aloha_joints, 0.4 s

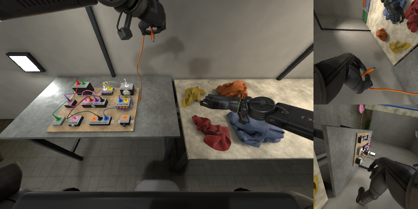R joints 114 86 -134 121 -33 14 39, 492 -259 221, 86 13 -50, -15 99 1, 32, tips 13 9 91, 13 70 91, 5 37 62, -8 33 55, -18 33 50. L joints 130 32 -99 103 85 -52 -6, 546 16 503, 69 17 -70, -27 96 -4, 2, tips 16 -29 90, 15 -48 91, 6 -38 53, -8 -36 47, -19 -36 42. Torso joints 820. Base. Head 0 50. Camera 131 -1 621, 64 0 -77, 0 -100 0
[2.272, 0.556, -1.723, 1.798, 1.475, -0.913, -0.107, 0.02, 0.016, -0.029, 0.090, 0.015, -0.048, 0.091, 0.006, -0.038, 0.053, -0.008, -0.036, 0.047, -0.019, -0.036, 0.042, 1.990, 1.493, -2.336, 2.108, -0.583, 0.240, 0.679, 0.39, 0.013, 0.009, 0.091, 0.013, 0.070, 0.091, 0.005, 0.037, 0.062, -0.008, 0.033, 0.055, -0.018, 0.033, 0.050, 0.820, 0.000, 0.000, 0.000, 0.001, 0.873]

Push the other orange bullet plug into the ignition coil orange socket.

[2.306, 0.736, -1.634, 1.876, 1.565, -0.824, -0.515, 0.00, 0.016, -0.036, 0.087, 0.017, -0.042, 0.088, 0.006, -0.037, 0.053, -0.008, -0.036, 0.047, -0.018, -0.036, 0.042, 1.990, 1.493, -2.336, 2.108, -0.584, 0.240, 0.679, 0.39, 0.013, 0.009, 0.092, 0.012, 0.070, 0.092, 0.005, 0.037, 0.062, -0.008, 0.033, 0.055, -0.018, 0.033, 0.050, 0.820, 0.000, 0.000, 0.000, -0.002, 0.874]
